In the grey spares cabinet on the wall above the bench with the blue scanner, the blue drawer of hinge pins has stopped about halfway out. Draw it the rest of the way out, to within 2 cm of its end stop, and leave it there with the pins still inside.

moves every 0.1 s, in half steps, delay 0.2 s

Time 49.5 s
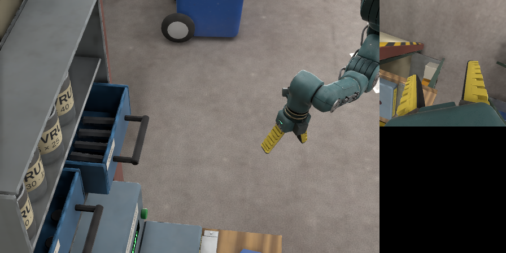C545 R562827556486599505590511542092e623799598

hold
B503500498
B511500494
B521500489
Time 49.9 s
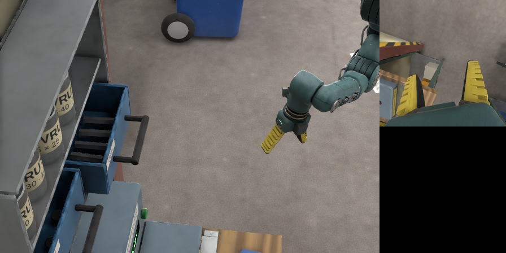C545 R562828556486599505590511542092e623799598

B531500483
B541500477
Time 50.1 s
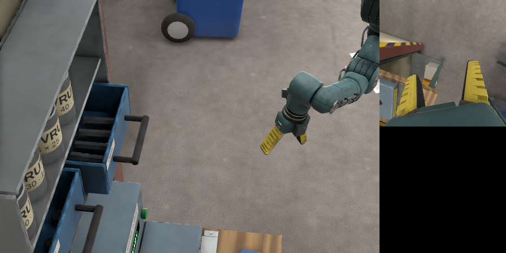C545 R561828553486599505591511540092e622799594

B549501473
B556502469
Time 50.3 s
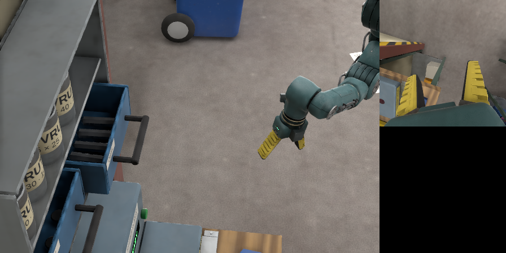C545 R557828545486599506593511536092e620799586

B560503466
B563506464
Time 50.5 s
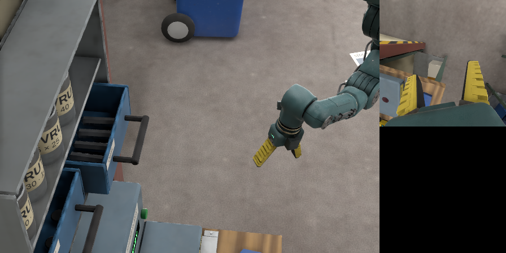C545 R554828538486599506594511533092e618799574

B565508464
B564509464
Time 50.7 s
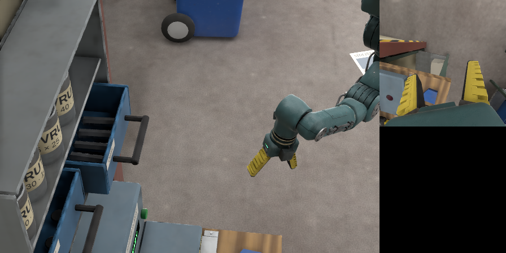C545 R549827528487599507595511528092e615799561

B562510464
B558511466
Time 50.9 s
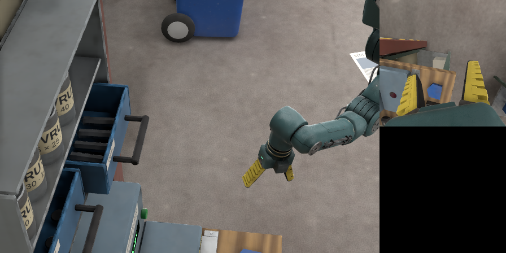C545 R543827516487599508597511521092e612799547

B552512469
B545512473
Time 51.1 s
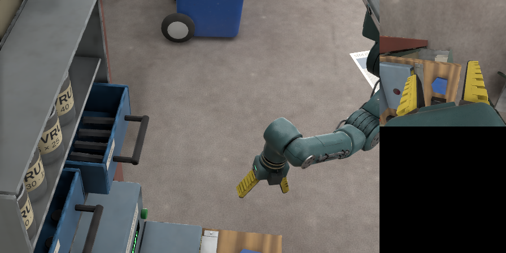C545 R539827507488599509598511516092e610799534

B538511477
B530509481
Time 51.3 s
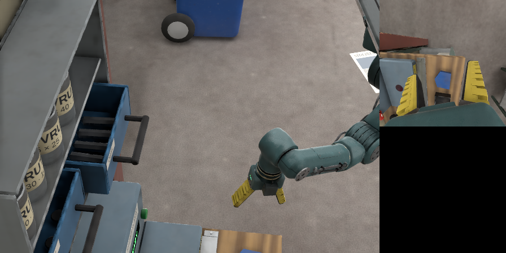C545 R537827501488599509599511512092e608799524

B521507487
B511504493
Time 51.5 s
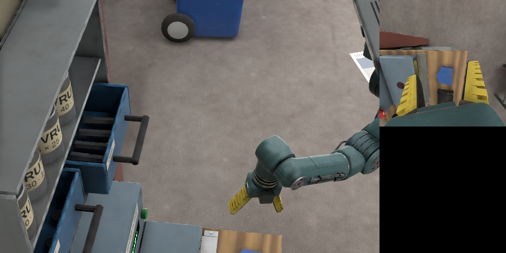C545 R536827497488599509599511510092e607799517

hold
hold
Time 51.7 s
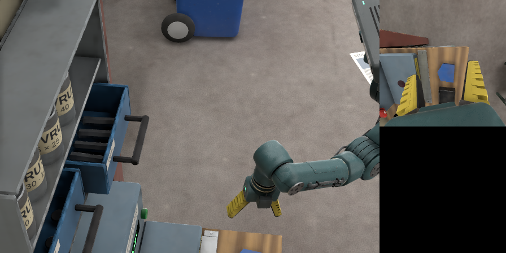C545 R535827495488599510599511508092e606799514

hold
hold
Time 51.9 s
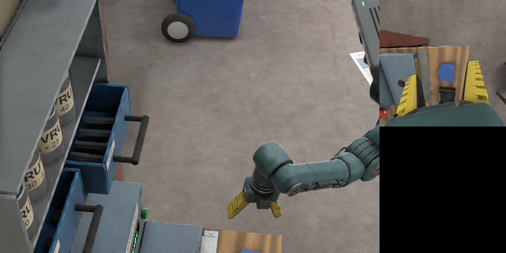C545 R535827496488599510599511509092e606799515

hold
R482490492499500504497
R462478484498500509490
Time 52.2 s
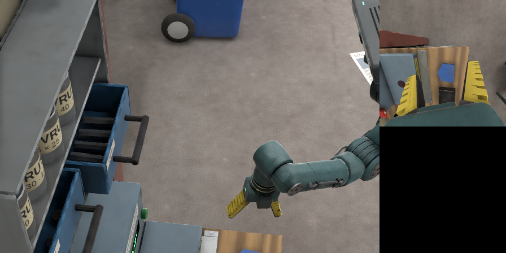C545 R535827496488599510599511509092e606799515

R439464475497502515500
R428454469498502519491
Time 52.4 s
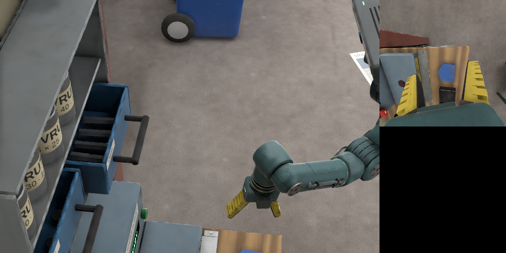C545 R531825494485598509599514508084e603798513

R422444462496502519500
R422436462496502519492
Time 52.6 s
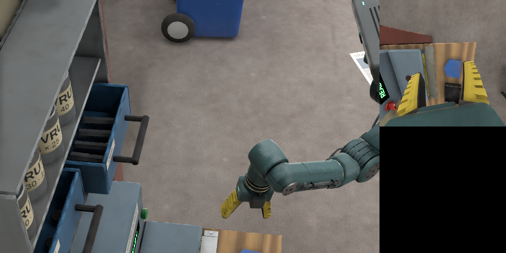C545 R525822491480598508598519507080e598796509

R429428465497504521500
R437422465498504521491
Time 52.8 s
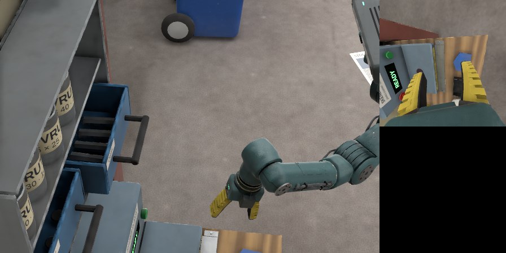C545 R516815487474596507596526506073e592792505

R446416467498504519500
R450410470498504517491
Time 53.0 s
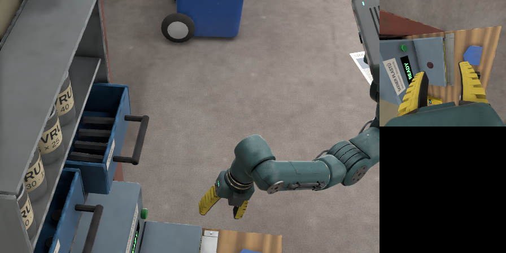C545 R509807483467594507594533504067e587788502

R457408475497504515500
R462404478497504515491
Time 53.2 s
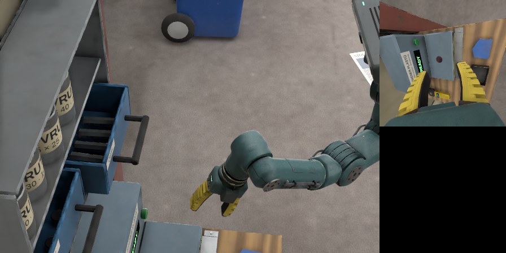C545 R502795479460591507591540502055e583783498

R469400480499504515500
R471398482499506515493
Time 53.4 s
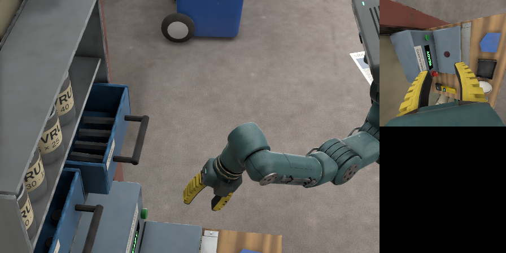C545 R498787477456590507590544501052e579777495

R475398487499506513500
R475398491499504513494
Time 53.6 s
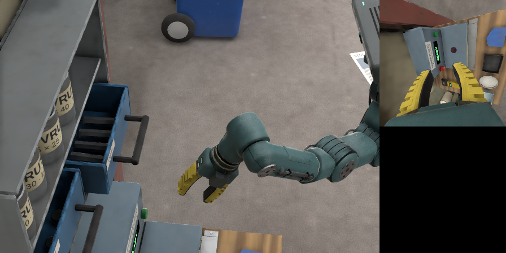C545 R494773474450587507587550498042e576770492

R478396495497504513500
R479398497497506513500
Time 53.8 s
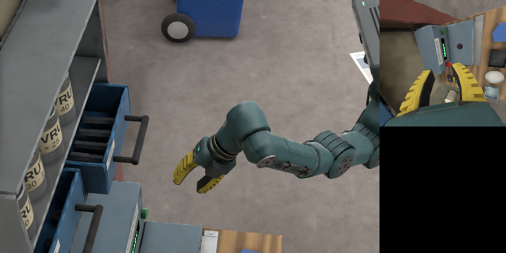C545 R492761473447584508584554497037e573762489

R480396500499506513500
R480398502499504513500
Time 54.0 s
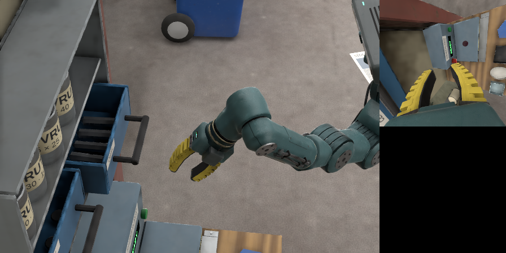C545 R489750473443582508582557494037e571755487

R481410506497504513500
R483424506498502511500
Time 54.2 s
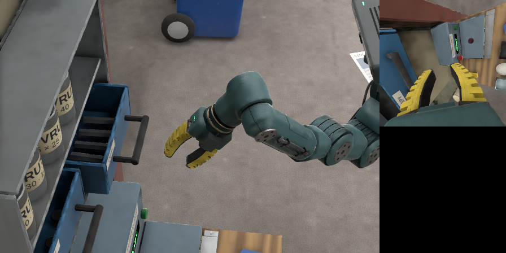C545 R487739473440579509579561492037e569746486

R489444505498502509500
R493460504
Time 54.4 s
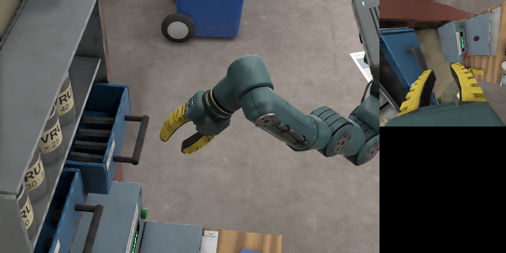C545 R485730474437577509577564491037e568740486

R497482503
R498494500500500502500
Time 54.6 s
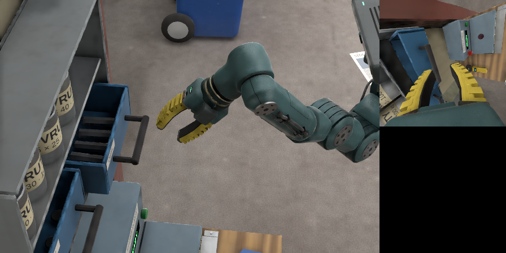C545 R484726474436576509575565490037e568737486

R500502500
hold
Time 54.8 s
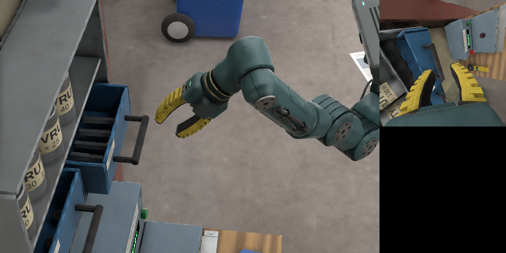C545 R484725474435576509575565490037e568736486

R498500500
R484506500500500498500
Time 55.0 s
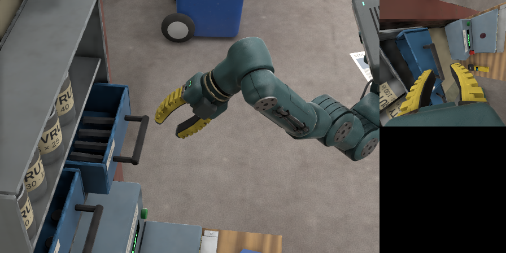C545 R484725474435576509575565490037e568736486

R469512499499500494500
R455520500498500492500
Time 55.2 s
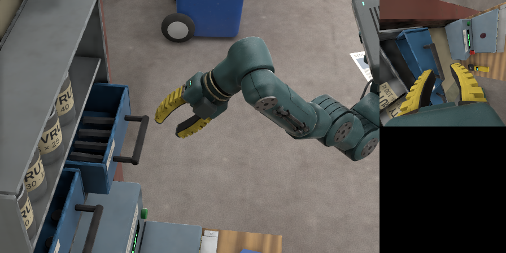C545 R484725474435576509575565490037e567736486

R451528499498500492500
R455534502499500494500
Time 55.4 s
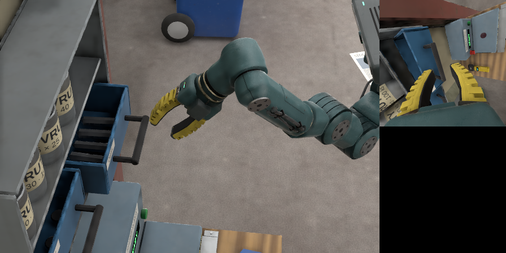C545 R479727474437578509577563490037e565733487

R466534503e480514502
R472532504
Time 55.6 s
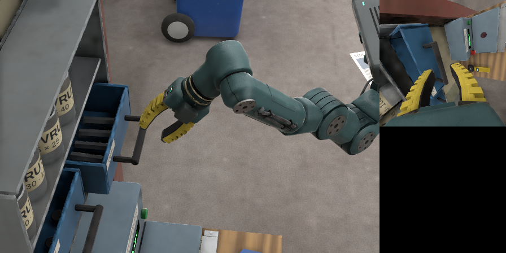C545 R474730474440580509579561489037e562731488

R478528503
R486522501
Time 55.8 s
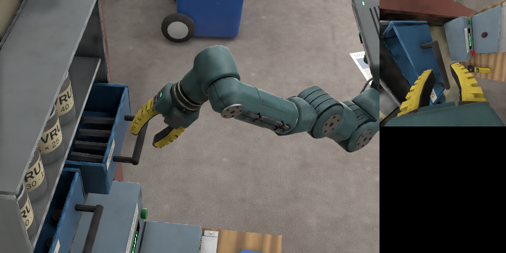C545 R470735475440580508579560489037e560733488

R490514500
hold
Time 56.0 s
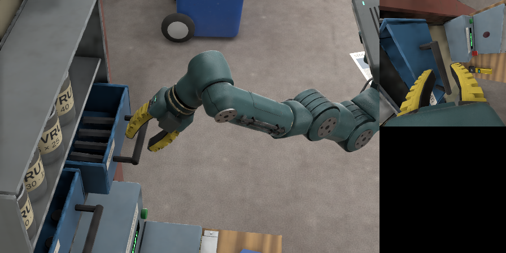C545 R468737475440580508579560489037e560735488

hold
R500500500500500500462
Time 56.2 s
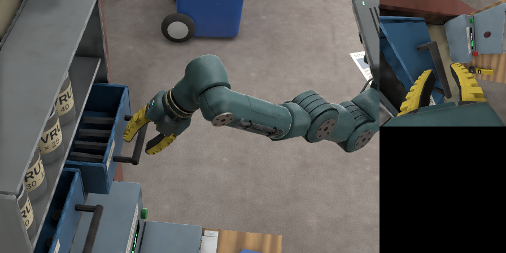C545 R467738475440580508579560489037e560735488

hold
hold
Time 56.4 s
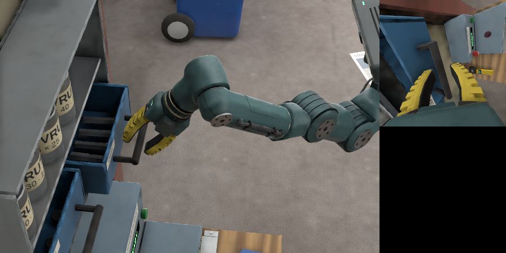C545 R467738475440580508579560489037e560735488

hold
hold
hold
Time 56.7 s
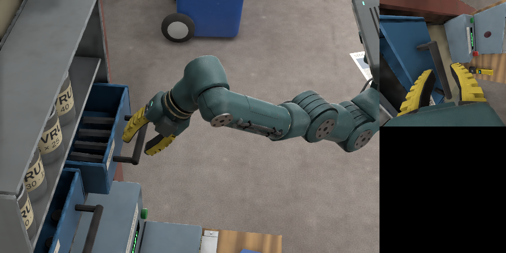C545 R467738475440580508579560489037e560735488

hold
hold
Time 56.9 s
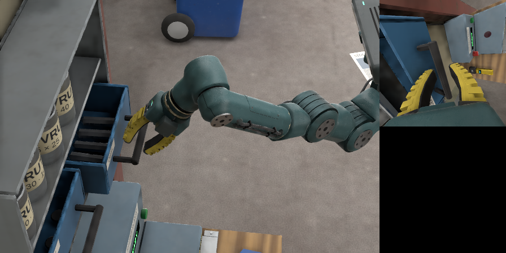C545 R467738475440580508579560489015e560735488

hold
hold
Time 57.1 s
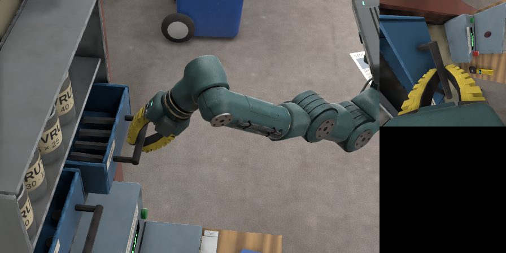C545 R467738475440580508579560489011e560735488

hold
hold
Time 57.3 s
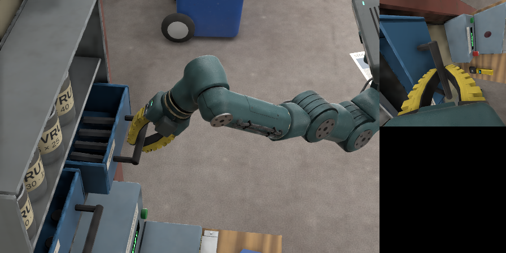C545 R467738475440580508579560489011e560735488

R512500499
R526500496
R538500496
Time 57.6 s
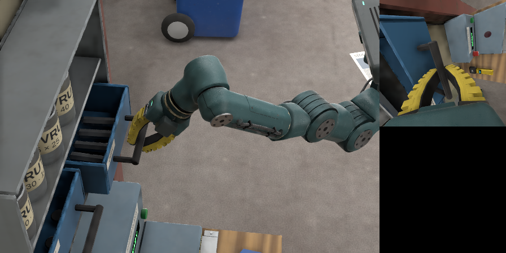C545 R468738475440580508579561489011e560736488

R542500495
R542500495
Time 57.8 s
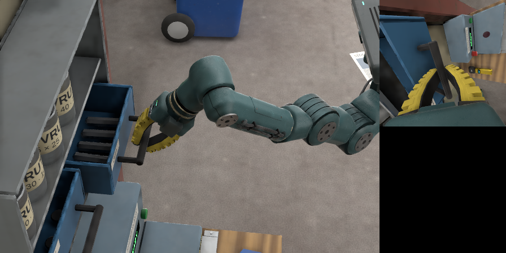C545 R472738474440579508579561489011e561738487

R540500495
R534500497
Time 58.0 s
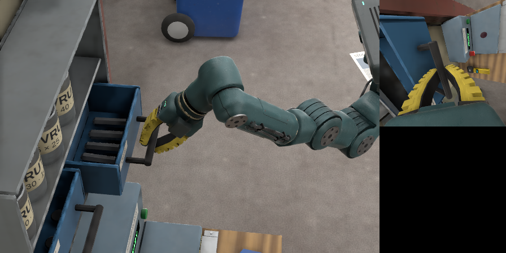C545 R476738474440579508579561489011e563741487

R530500497
R522500499
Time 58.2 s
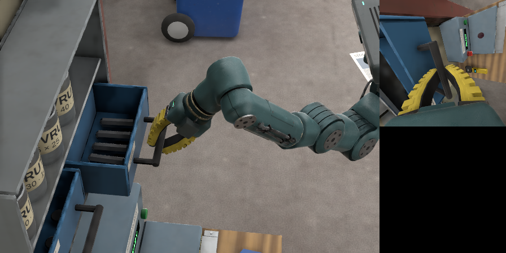C545 R480738473440579508579561489011e565743486

R518500500
hold
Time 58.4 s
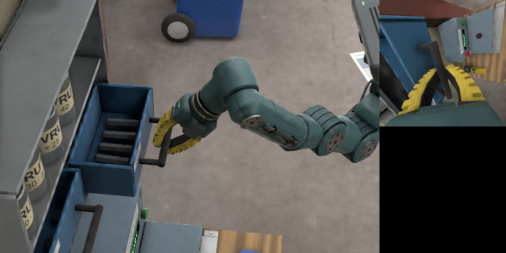C545 R481738473440579508579561489011e566744486

hold
R510502500500500498527
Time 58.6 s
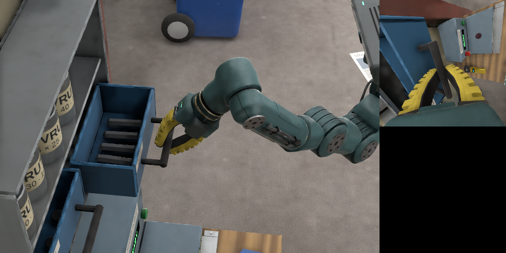C545 R481738473440579508579561489011e566744486

hold
hold
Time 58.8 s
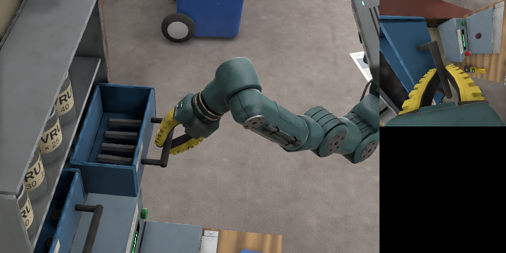C545 R482738473440580508579561489013e566744486

hold
hold
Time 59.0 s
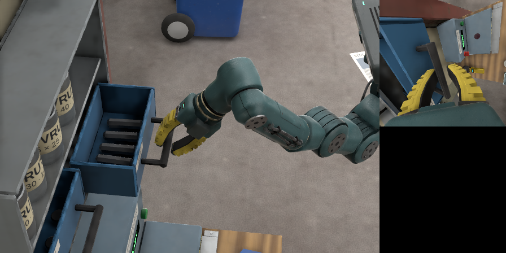C545 R483738473440580508579560489035e566745486

hold
R500498500
